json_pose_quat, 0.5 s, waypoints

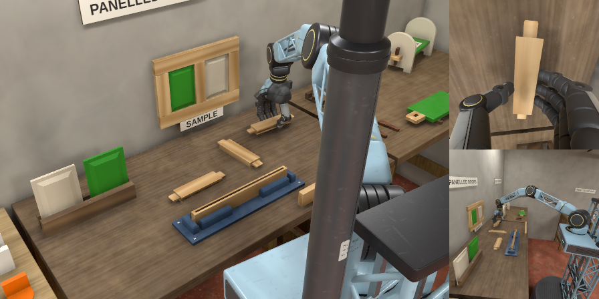R 902 -392 894, 9 -2 -100, 99 6 9, 38, tips 0 -30 174, 30 32 177, 0 31 177, -30 30 177. Base. Camera -378 526 1814, 73 -40 -56, -49 -87 -1
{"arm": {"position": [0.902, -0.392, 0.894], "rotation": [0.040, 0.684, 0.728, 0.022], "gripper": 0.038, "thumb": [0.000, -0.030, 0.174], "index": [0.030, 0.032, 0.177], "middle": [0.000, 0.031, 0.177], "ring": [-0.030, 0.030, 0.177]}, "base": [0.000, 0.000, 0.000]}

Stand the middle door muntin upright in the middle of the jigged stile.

{"arm": {"position": [0.909, -0.320, 0.922], "rotation": [0.179, 0.799, 0.555, 0.144], "gripper": 0.024, "thumb": [0.000, -0.011, 0.168], "index": [0.030, 0.020, 0.175], "middle": [0.000, 0.020, 0.174], "ring": [-0.030, 0.019, 0.175]}}
